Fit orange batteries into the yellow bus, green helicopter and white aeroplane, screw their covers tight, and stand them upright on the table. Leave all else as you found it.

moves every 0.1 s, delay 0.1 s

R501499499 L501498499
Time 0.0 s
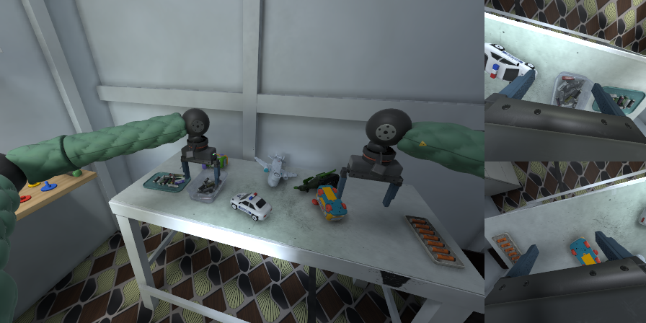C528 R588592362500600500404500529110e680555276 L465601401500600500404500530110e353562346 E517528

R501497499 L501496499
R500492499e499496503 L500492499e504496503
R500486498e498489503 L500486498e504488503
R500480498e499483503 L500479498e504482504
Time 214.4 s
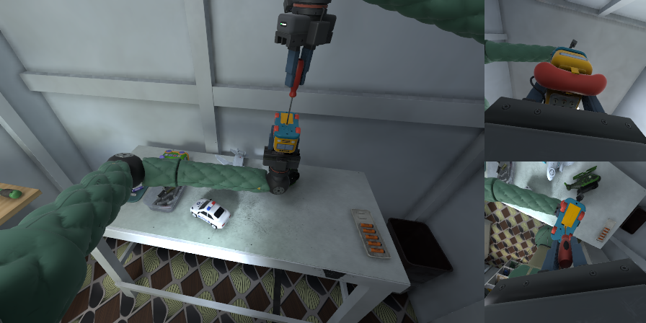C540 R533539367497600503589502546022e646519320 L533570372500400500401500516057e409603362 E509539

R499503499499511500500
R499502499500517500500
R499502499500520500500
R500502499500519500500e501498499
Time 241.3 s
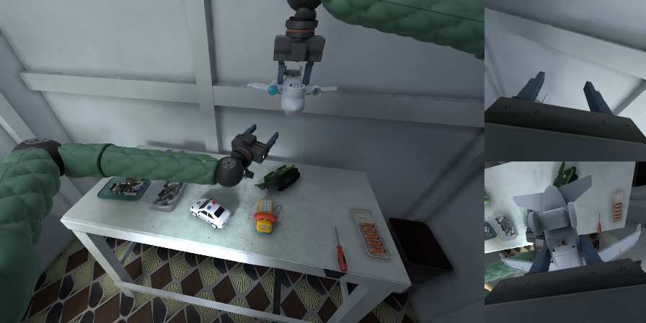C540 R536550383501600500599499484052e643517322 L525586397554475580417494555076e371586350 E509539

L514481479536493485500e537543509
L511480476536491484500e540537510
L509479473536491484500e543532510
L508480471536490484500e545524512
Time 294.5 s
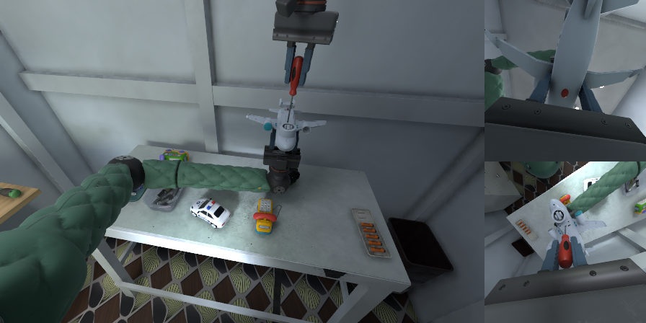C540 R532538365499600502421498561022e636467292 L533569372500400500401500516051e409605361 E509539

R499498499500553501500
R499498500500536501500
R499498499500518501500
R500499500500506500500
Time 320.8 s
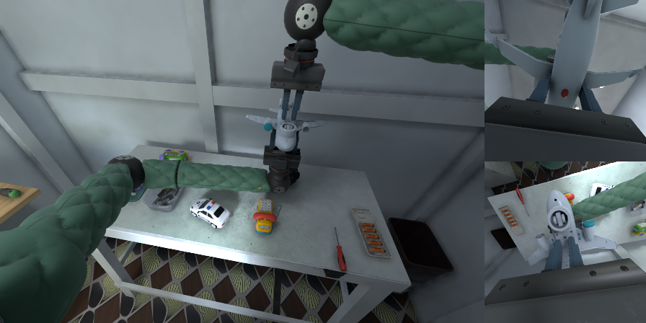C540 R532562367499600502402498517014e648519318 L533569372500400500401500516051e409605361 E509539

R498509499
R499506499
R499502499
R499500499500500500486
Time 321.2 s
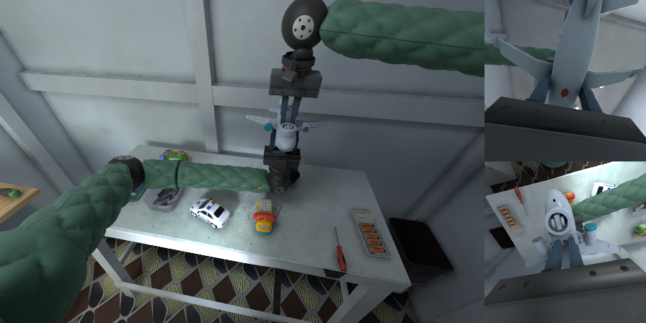C540 R532565367499600503401499516014e648521318 L533569372500400500401500516051e409605361 E509539

hold
hold
hold
hold
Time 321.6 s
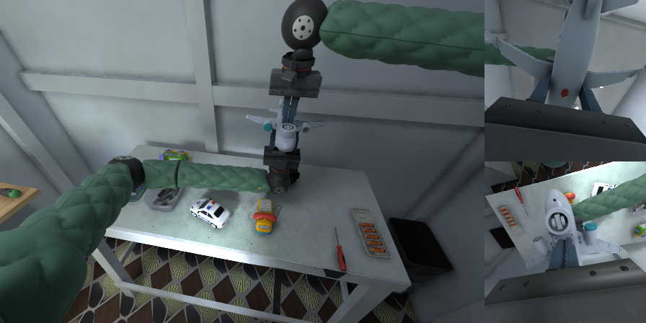C540 R532565367500600503401499516004e648521318 L533569372500400500401500517051e409605361 E509539

hold
R499499499
R499498499
R499497499
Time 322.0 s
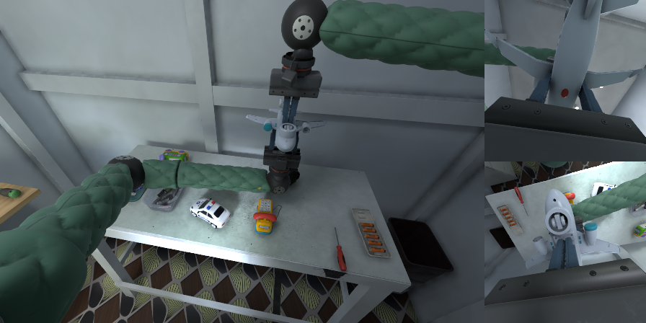C540 R532565368500600503401499516004e648521318 L533569372500400500401500517051e409605361 E509539

R499496499
R499495499
R499495498
R499495498
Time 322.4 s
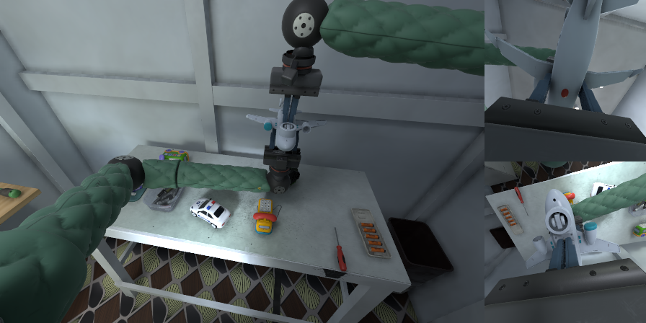C540 R532563367499600503401499516004e648520318 L533569372500400500401500516051e409605361 E509539

R499495499
R499495499
hold
hold
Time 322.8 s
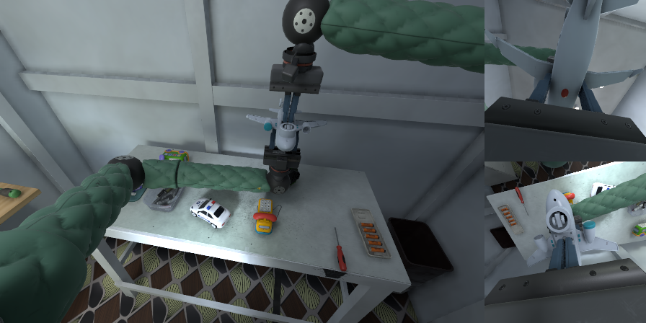C540 R532562367499600503401499516004e648520318 L533569372500400500401500516051e409605361 E509539

hold
R501486498
R505474498
R518472498
R530477499e518499483
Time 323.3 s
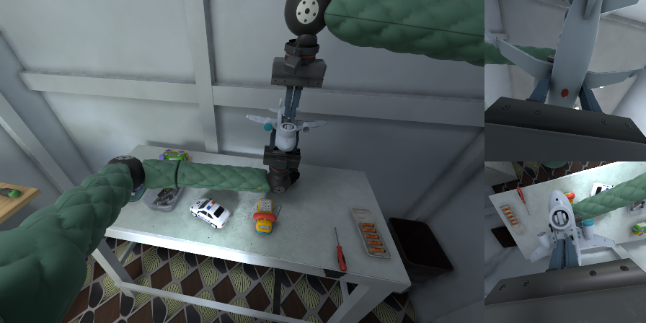C540 R534556367499600503401499516004e650517315 L533569371500400500401500516051e409605361 E509539

R534484499e520503482
R527491499e515505487
R514496500
hold
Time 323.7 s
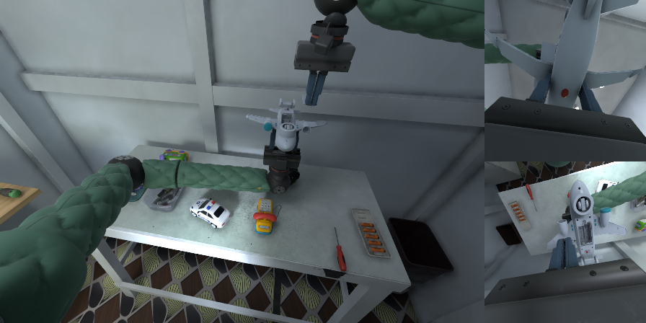C540 R547550367499600503401498516004e657517308 L533569372500400500401500516051e408605361 E509539

hold
hold
hold
hold
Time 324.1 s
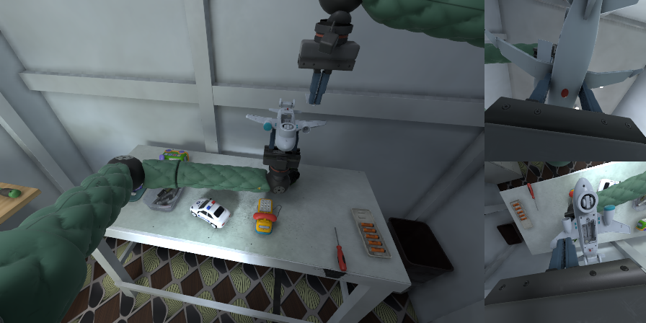C540 R547550368499600503401499516004e657517308 L533569372500400500401500516051e409605361 E509539

R500498498
hold
hold
hold
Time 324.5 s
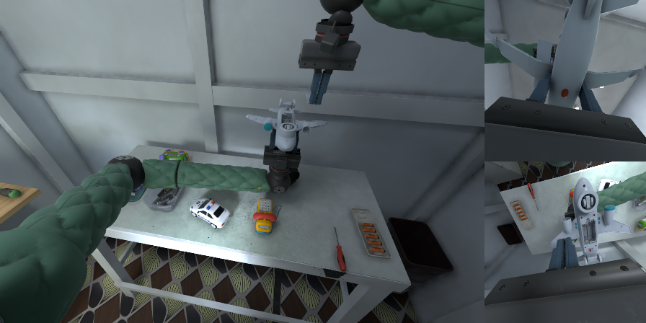C540 R547550367499600503401499516004e657517308 L533569372500400500401500516051e409605361 E509539

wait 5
R498498499
hold
R498499499
R498499499
hold
R501498499
R513500501
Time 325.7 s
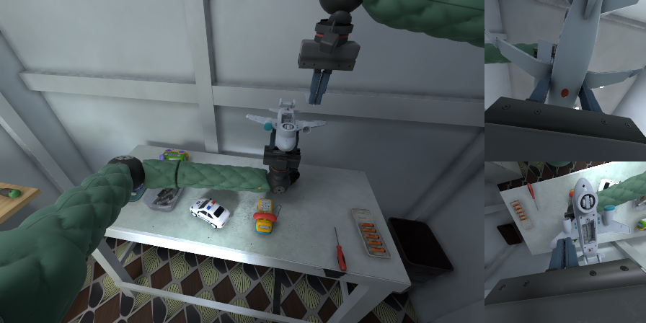C540 R548550368499600503401499516004e657517308 L533569372500400500401500516051e409605361 E509539

R528502504
R545504507
R556505509e526516474
R563506510e527516470
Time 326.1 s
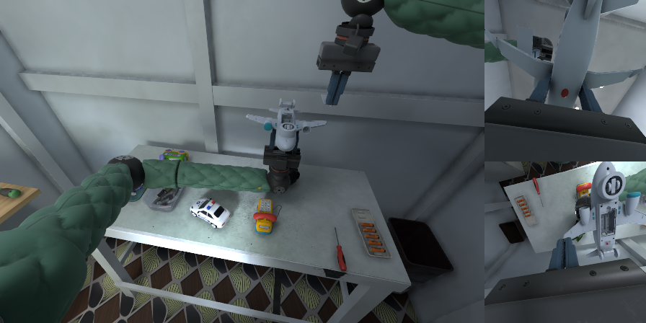C540 R565552371499600503401499516004e667522298 L533569372500400500401500516051e409605361 E509539

R563506510e525517471
R562506510499501499500e522518474
R562506510e519517476
R561509511e517517477
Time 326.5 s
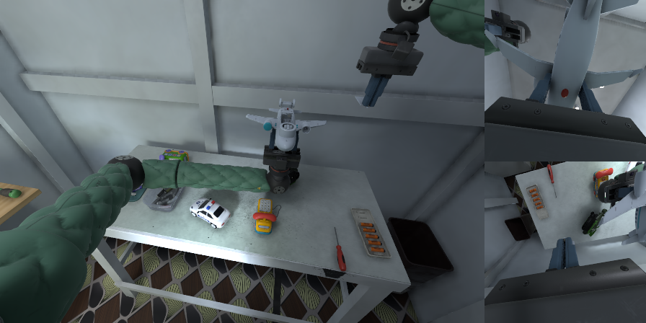C540 R593556376499600502401499517004e677529285 L533569372500400500401500516051e408605361 E509539

R559514510e515516478
R543531507e511519485
R523547503e507522493
R499556500e503522501
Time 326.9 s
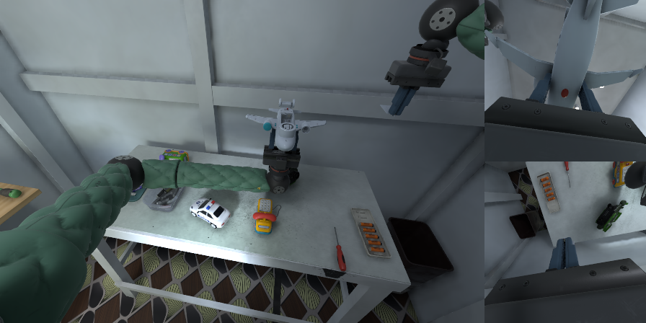C540 R612569379499600502401499517004e683536276 L533569372500400500401500516051e408605362 E509539

R483558496
R474559495
R473557495499500500500
R473559494e494521516
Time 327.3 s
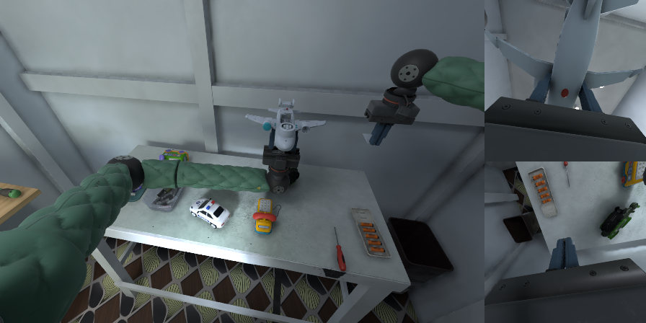C540 R603595378500600501401500517004e683545279 L532569372500400500401500516051e408605361 E509539

R475558494e494520515
R474558494e491523519
R474558494e490524520
R474559494e489526520 Le503504500
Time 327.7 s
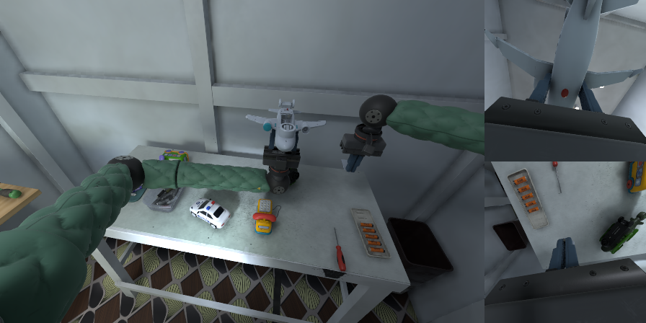C540 R593622376500600501401500517004e680554285 L533569372500400500401500516051e408605361 E509539

R475556495e487526521
R474557495500500500500
R475558495
R479555495
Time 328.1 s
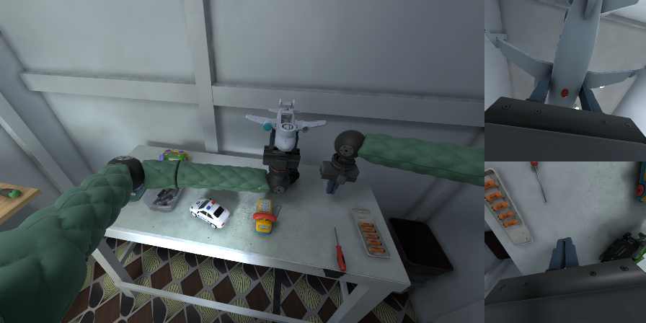C540 R582647374500600500401500517004e675566293 L533569372500400500401500516051e408605361 E509539

R483551496e485527517
R489542497500500500500e488519514
R494530498
R498515499
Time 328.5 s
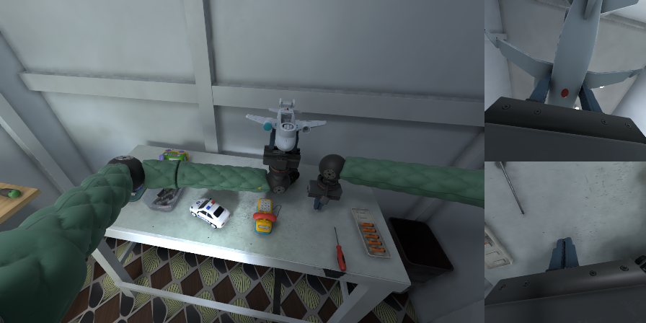C540 R578666373500600500401500517004e672574297 L533569372500400500401500516051e408605361 E509539

R499503499
hold
hold
hold
R499500500
